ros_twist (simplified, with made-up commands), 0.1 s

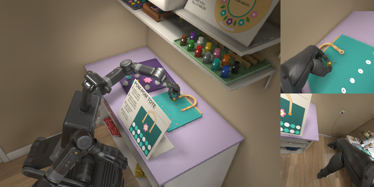R 320 -346 1043, 0 0 -100, 100 0 0, 96, tips 15 -12 123, 21 106 124, 4 106 125, -13 107 122, -28 104 102. L 646 272 878, 4 -17 -98, -98 -21 0, 5, tips 15 -32 124, 16 -60 125, 7 -44 68, -10 -41 60, -22 -40 54. Base. Camera 514 -955 2060, -6 73 -68, 100 6 -3

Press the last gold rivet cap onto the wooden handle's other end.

right_twist: {linear: {x: 0.000, y: 0.000, z: 0.000}, angular: {x: 0.00, y: 0.00, z: 0.00}}
right_gripper: {position: 0.096}
right_thumb: {thumb_x: 0.000, thumb_y: 0.000, thumb_z: 0.000}
right_index: {index_x: 0.000, index_y: 0.000, index_z: 0.000}
right_middle: {middle_x: 0.000, middle_y: 0.000, middle_z: 0.000}
right_ring: {ring_x: 0.000, ring_y: 0.000, ring_z: 0.000}
right_little: {little_x: 0.000, little_y: 0.000, little_z: 0.000}
left_twist: {linear: {x: -0.023, y: 0.020, z: 0.001}, angular: {x: -0.68, y: -0.14, z: 0.11}}
left_gripper: {position: 0.000}
left_thumb: {thumb_x: 0.000, thumb_y: 0.000, thumb_z: 0.000}
left_index: {index_x: 0.000, index_y: 0.000, index_z: 0.000}
left_middle: {middle_x: 0.000, middle_y: 0.000, middle_z: 0.000}
left_ring: {ring_x: 0.000, ring_y: 0.000, ring_z: 0.000}
left_little: {little_x: 0.000, little_y: 0.000, little_z: 0.000}
cmd_vel: {linear: {x: 0.000, y: 0.000}, angular: {z: 0.00}}
